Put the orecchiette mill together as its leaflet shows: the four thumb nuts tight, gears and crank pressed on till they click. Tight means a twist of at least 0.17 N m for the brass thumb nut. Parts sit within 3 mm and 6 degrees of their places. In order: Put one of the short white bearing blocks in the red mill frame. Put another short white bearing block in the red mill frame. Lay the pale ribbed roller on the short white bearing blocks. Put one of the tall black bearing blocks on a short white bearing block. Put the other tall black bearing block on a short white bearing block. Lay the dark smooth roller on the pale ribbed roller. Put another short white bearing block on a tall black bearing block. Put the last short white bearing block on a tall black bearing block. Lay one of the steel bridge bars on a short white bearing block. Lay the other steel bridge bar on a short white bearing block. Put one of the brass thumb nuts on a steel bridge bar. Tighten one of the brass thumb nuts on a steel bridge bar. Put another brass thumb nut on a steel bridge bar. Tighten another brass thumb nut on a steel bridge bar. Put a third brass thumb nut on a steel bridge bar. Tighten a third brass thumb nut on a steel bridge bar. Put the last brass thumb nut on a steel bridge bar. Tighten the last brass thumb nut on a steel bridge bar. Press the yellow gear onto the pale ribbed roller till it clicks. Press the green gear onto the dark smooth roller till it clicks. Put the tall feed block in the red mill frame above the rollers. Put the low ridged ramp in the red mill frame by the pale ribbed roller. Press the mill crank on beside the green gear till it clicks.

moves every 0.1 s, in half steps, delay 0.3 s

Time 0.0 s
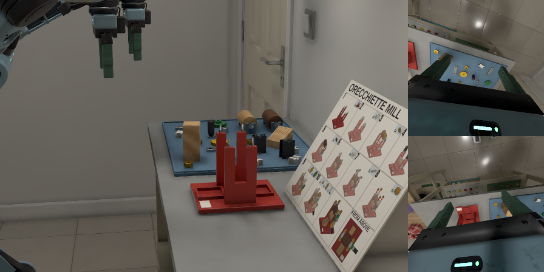C516 R445561598500600500478500598110e423512524 L452564677499600500478500598110e404524735

hold
B502500496
B508499485
B516497471
B523495458
B529494446
B534493437
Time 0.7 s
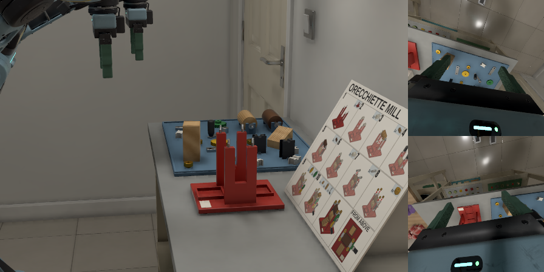C516 R445560595500600500481500598110e422512523 L455564674500600500481500598110e407524734

B537492431
B538491429
B538491428
B536492431
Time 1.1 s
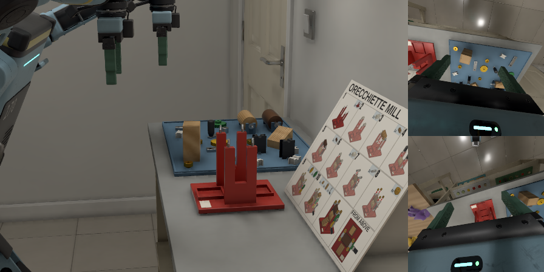C516 R453561578500600500498500600110e417512511 L476564653499600500499500600110e436524722

B532493438
B528494447
B522495458
B515497471
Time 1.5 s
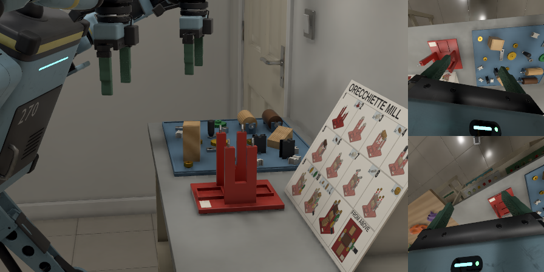C516 R457561554500600500520500598110e408512497 L495565623499600500520500598110e471524699

B508499485
hold
hold
hold
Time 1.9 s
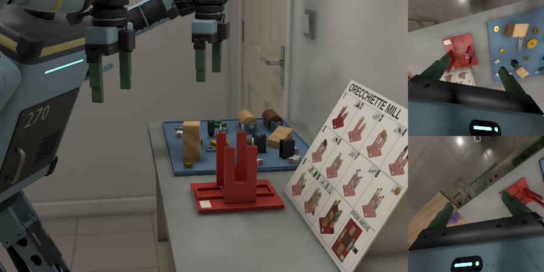C516 R457561541500600501531499595110e400512489 L503565605499600501531500595110e490524681

hold
hold
hold
hold
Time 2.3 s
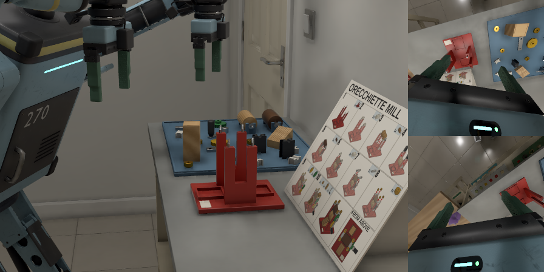C516 R456561541500600500531500595110e400512489 L502564606499600500531500595110e491524680

R499500497 L502502501500498500460
R493504480500506500500 L516512509500490500460
R486510457500514500500 L535526520500478500460
R476516429500522500500 L559544534500464500460
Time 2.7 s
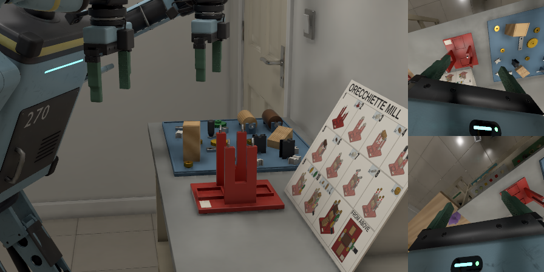C516 R456561541500600500531500595110e400512489 L503564606499600500531500595107e491524680

R468522403500530500500 L578560547500452500462
R463526388500534500500 L588570553500444500500
R461526383499536502500e427568462 L594574556501440498500
R464524386499536502500e437568470 L594572554501440498500
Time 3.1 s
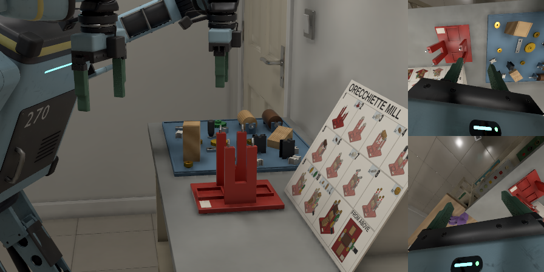C516 R453563529501600500543499590110e393516484 L512572611499600500511500599050e492527683

R467524394497532501500e444562478 L594572556501442498500
R474518419497524501500 L594572556501442498500
R483512449499516502500 L594572556501440498500
R493506475 L592574555501440498500
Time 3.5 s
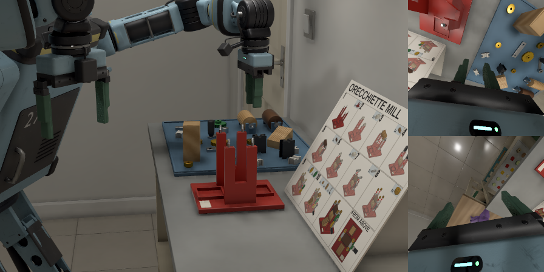C516 R445569504500600501565499576110e377531476 L533588623499600500466500594033e494536689

R499502493498502499500 L583574549499444497500
L559574534499462497500e509536480
L531572518501482498500
L513554506
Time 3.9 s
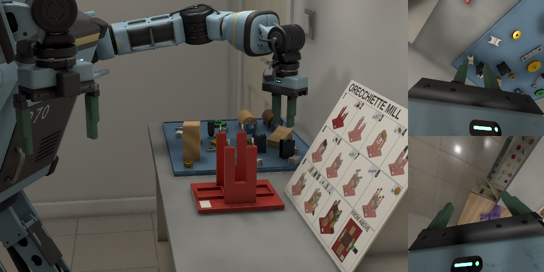C516 R442571494500600501572500569110e371538474 L553604636499600500428499569033e496545689

L503536499
L501518498
hold
hold
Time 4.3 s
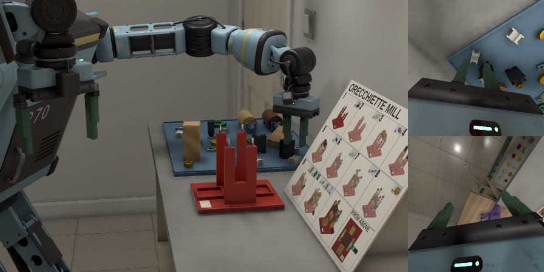C516 R442571494500600500573500569110e371538474 L559617640500600500419500559033e498552685

hold
hold
L501520498497500501500
L502540496
L501538498
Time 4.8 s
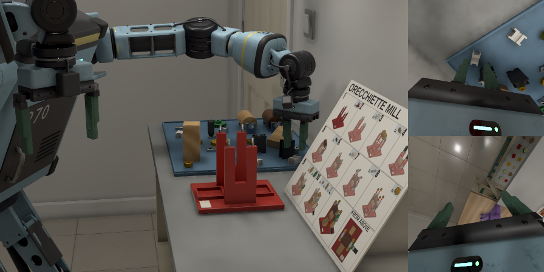C516 R442571494500600500573500569110e371538474 L559619639500600500419500559033e498554685

L501520498
L500508500
hold
hold
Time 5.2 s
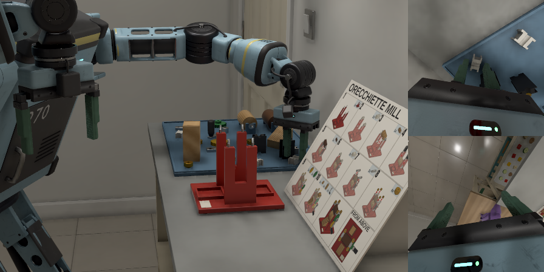C516 R442571494500600500573500569110e371538474 L559626639500600499419500559033e498557684

L500500500500502500467
hold
hold
hold
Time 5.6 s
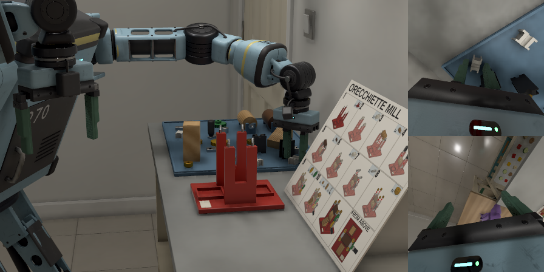C516 R442571494500600500573500569110e371538474 L559626639500600499420500559033e498558684

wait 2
L500478500
L497456492
L479442463500510500500
L459438432500522500500
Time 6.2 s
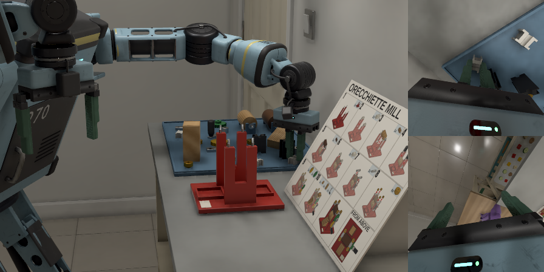C516 R442571494500600500573500569110e371538474 L559626639500600499420500560018e498558684

L448438412500530500500
L444442402500532500500e499466456
L443444399500532500500e497464446
L442446401500532500500e494466443
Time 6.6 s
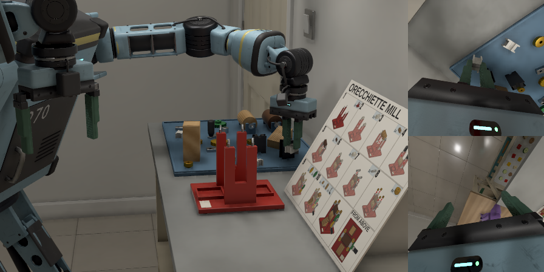C516 R442571495500600500573500569110e371538474 L555614631500600499425501566018e498551683

L441444400499532502500
L441446400500532500500
L442444401500532500500
L442444401500532500500
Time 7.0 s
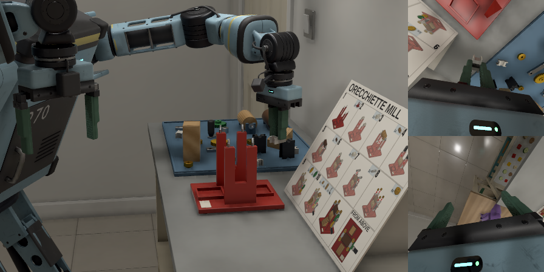C516 R442571494500600500573500569110e371538474 L543602610500600499443501582018e498544672

L442444401500532500500
L445450406500532500500
L454470424500526500500
L467492445500518500500
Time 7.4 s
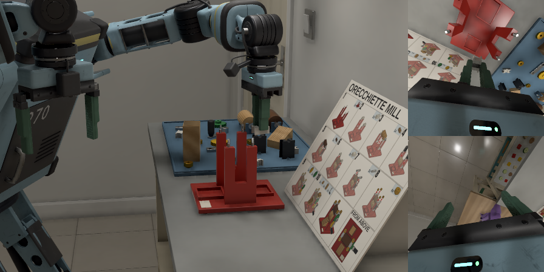C516 R442571494500600500573500569110e371538474 L529588585500600500468500595018e493537651

L484512471
L495522491500502500500
L500516500
hold
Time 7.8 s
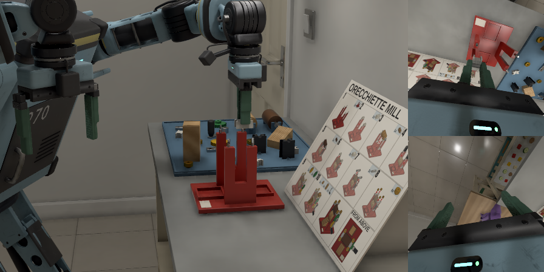C516 R442571494500600500573500569110e371538474 L520583570500600500485500599018e488537640

hold
hold
hold
L499518502
L499532502500502500500
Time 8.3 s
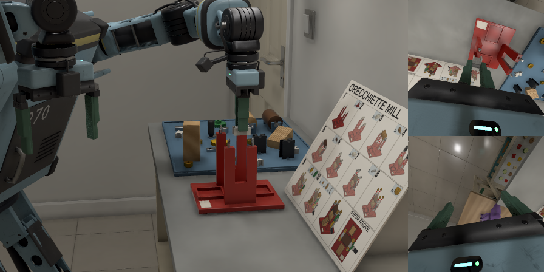C516 R442571494500600500573500569110e371538474 L520586569500600500486500599018e488538639

L499534502
L499528502
L499526502
L500528500
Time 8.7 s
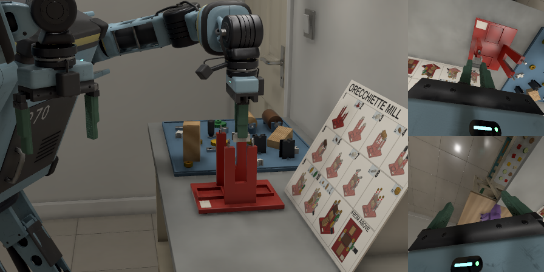C516 R442571494500600500573500569110e371538474 L520590569500600500486500599018e489540640

L500542500
L498560499e506524502
L498566499e505528504
L498560499e504528500
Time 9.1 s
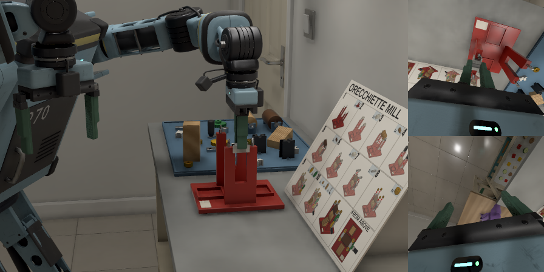C516 R442571494500600500573500569110e371538474 L520596570500600500486500599018e490543641

L498542499e502520501
L498522499500500500512
L498510499
hold
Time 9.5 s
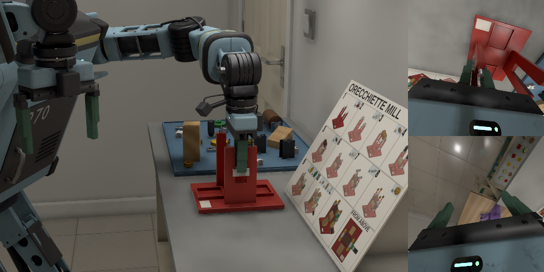C516 R442571494500600500573500569110e371538474 L520610570500600500486500599018e491549641

hold
hold
hold
hold
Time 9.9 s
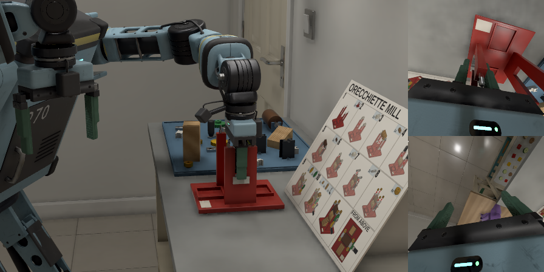C516 R442571494500600500573500569110e371538474 L519612569500600500486500599030e491550641

L500476500
L502450501
L502428501
L500416500
L500408500
L504414511499498502520
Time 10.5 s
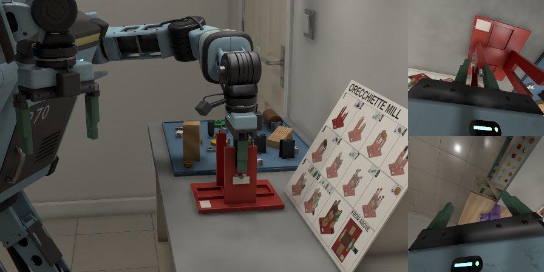C516 R442571494500600500573500569110e371538474 L520606570500600500486500599030e491547641

L516446553498490504500
L532484599497480507500
L538510623494474508500e538496625
L539518628494474508500
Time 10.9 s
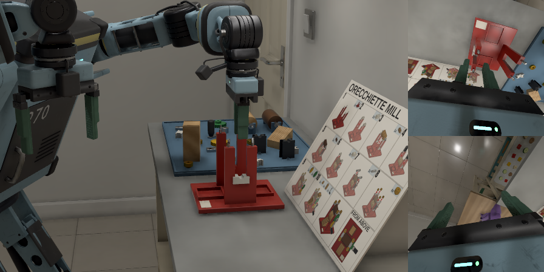C516 R442571494500600500573500569110e371538474 L520588570500600500486500599032e489539641

L536518624496474509500
L536520624498474510500
L536522624498474510500
L536526624497474512500e494514595
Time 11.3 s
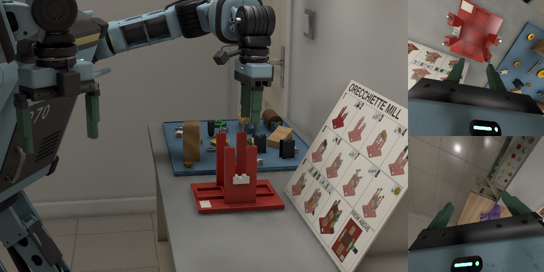C516 R442571495500600500573500569110e371538474 L527587595495600495469503595050e496537666

L533532615499474513500e490516578
L529540600500474511500
L519560571499484506500
L509574545
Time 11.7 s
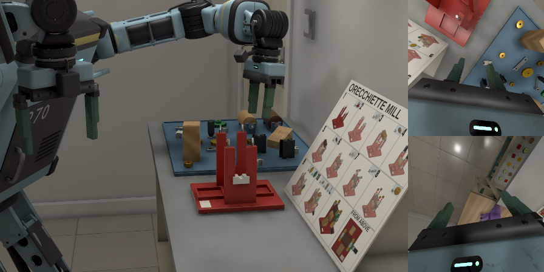C516 R442571494500600500573500569110e371538474 L534592622489599491450502587050e496541690

L500582520
L497580503
L495562496
L497540497
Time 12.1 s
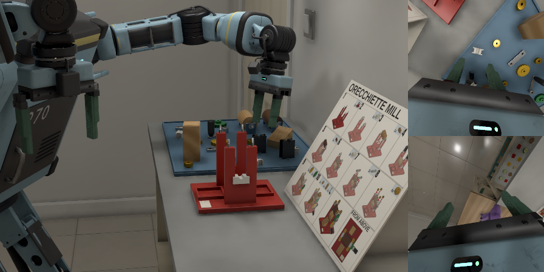C516 R442571495500600500573500569110e371538474 L538604639485598488440500580050e494548701

L498518499
hold
hold
hold
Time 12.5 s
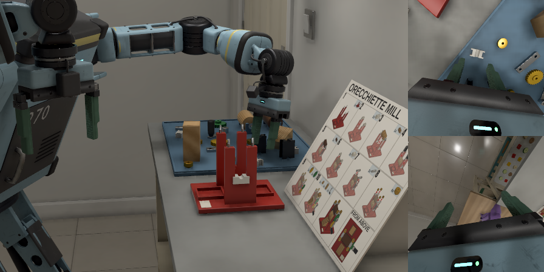C516 R442571494500600500573500569110e371538474 L538618639485598489440500580050e494554701

hold
L500514500
L498528499
L496534498
L497530497
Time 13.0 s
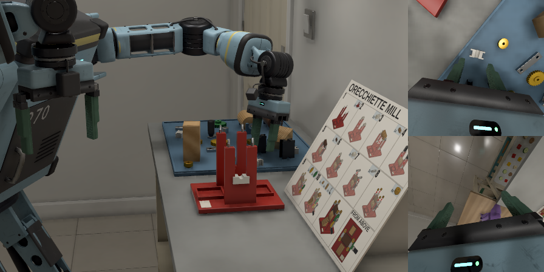C516 R442571494500600500573500569110e371538474 L537619639485598488440500580050e494555701

L499522497
L500512500
L500504500
hold
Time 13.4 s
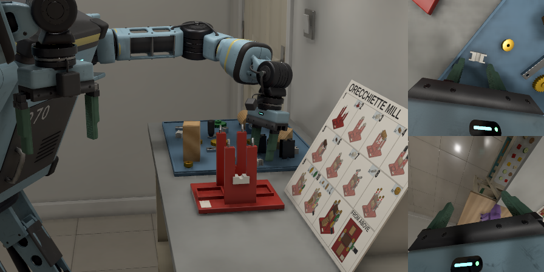C516 R442571494500600500573500569110e371538474 L537626639485598489440500580050e495558701

L500500500500500500460
L500500500500500500460
L500500500500500500460
L500500500500500500465
hold
